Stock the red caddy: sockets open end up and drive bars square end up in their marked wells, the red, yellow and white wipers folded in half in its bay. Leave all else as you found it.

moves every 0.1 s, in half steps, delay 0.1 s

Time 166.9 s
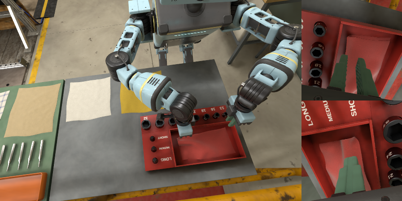C565 R523672280509597478488523597000e460626341 L577670292497598480512480403016e629620361

R516528436488500498500
R513528439488500498500
R510530457490500498500
R504536478494502499500
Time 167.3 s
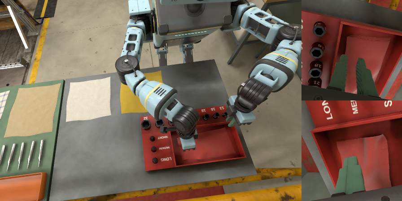C565 R526678267510595471488530594000e469630339 L577670292497598480512480403016e629620361

R502540490
R501542496
R500540502
R499536506
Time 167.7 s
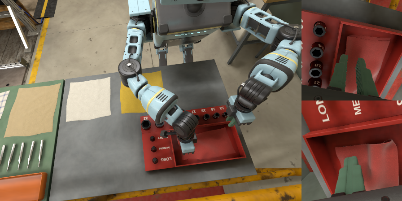C565 R527687265510595469489532594000e470635339 L577670292497598480512480403016e629620361

R498522514502500500500
R498510524506500501500
R497504528508500501500 L500500500
R495500528508500499500
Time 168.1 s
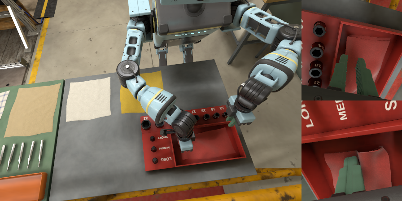C565 R526691268509595471488530595000e468637339 L577670292497598480512480403016e629620361

R495500528508500499500
R497500528508500501500
R497500528508500501500
R497500526508498501500
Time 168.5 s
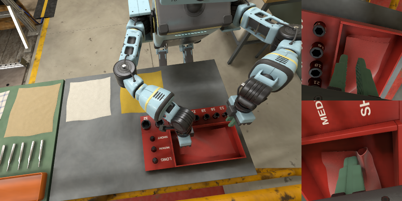C565 R525691275509597477489524596000e465637339 L577670292497598480512480403016e629620361

R495500526508498501500
R497500528508500501500
R497496526508502501500
R496488522506500501500
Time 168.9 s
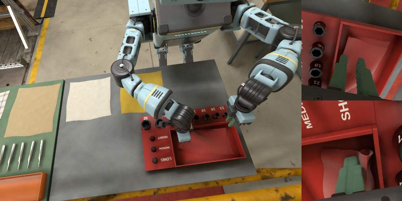C565 R525691281508598483488518598000e462636340 L577670292497598480512480403016e629620361

R496472511
R497458506
R496450501498500500500
R496448501496500499500
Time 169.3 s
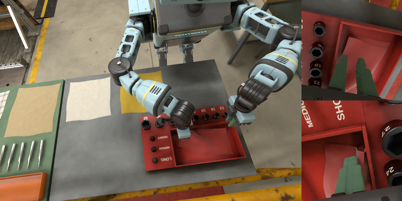C565 R524684283508598484488517598000e461633340 L577670292497598480512480403016e629620361

R496448501e495468505
R496450501498500500500
R498458500498500500500
R498470500
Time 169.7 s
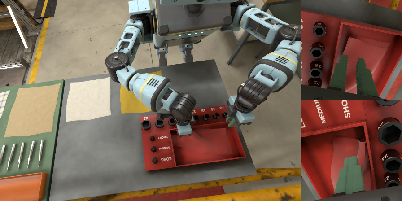C565 R523673283509598481488520597000e459627341 L577670292497598480512480403016e629621361

R500486500
R500496500
hold
hold
R502508486506508501532
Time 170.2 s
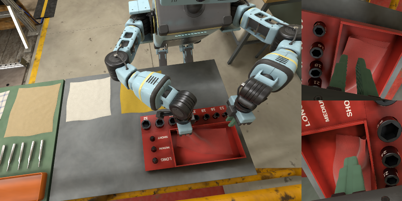C565 R523670283509598481488520597000e459625342 L577670292497598480512480403016e629621361

R507516473512518500500
R511522463514522499500
R511524461514524499500
R510526469514522500500
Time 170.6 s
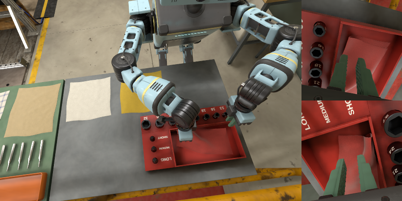C565 R524673278507599488499512599027e468627340 L577670292497598480512480403016e629621361

R506526477512518500500
R505528485506512499500
R504532489502506500500
R502532490502504500500
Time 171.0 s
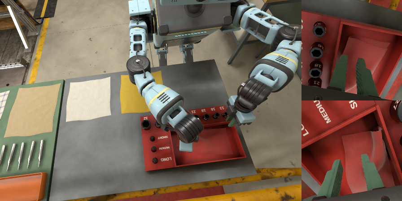C565 R526680272507600496513503599032e481632339 L577670292497598480512480403016e629621361

R501532494502504498500
R503532496502504498500
R501526496502504500500
R502516498
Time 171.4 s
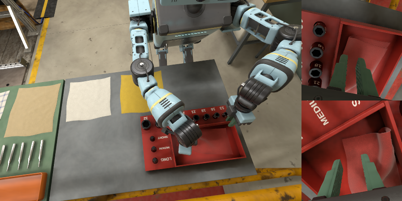C565 R526686271507600498516501599032e483635339 L577670292497598480512480403016e629621361

hold
hold
hold
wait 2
R500498498
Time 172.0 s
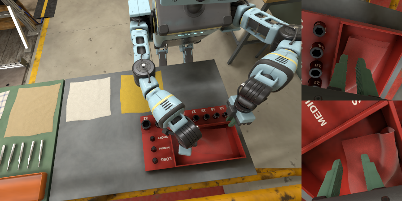C565 R526688271507600498517500599032e485636339 L577670292497598480512480403016e629621361

hold
hold
hold
R500506500502500500500
